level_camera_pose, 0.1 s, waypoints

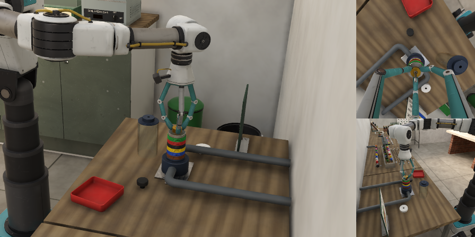R 29 588 1224, 0 100 0, -12 0 99, 25, tips 0 -19 199, 16 11 200, -16 9 200. Base. Camera 739, 2 41 91, 100 -5 0
R507647556500600500488500599025t500500500i500500500m500500500 B500500500

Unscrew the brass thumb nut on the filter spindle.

R507647556500600500406499534010t500511496i486489495m515493495
